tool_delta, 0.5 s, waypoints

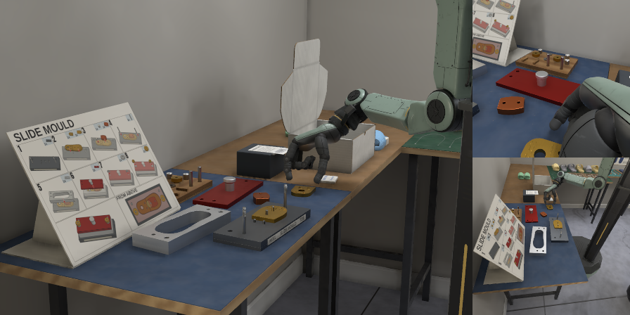R 184 498 1806, -19 85 -50, -95 -2 32, 37, tips 19 17 149, 20 95 150, 8 53 90, -13 48 80. Base. Camera 545, 0 24 97, 100 0 0

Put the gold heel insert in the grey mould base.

R490501516501500501497t500502500i500497500m500500499r500500499 B500500500
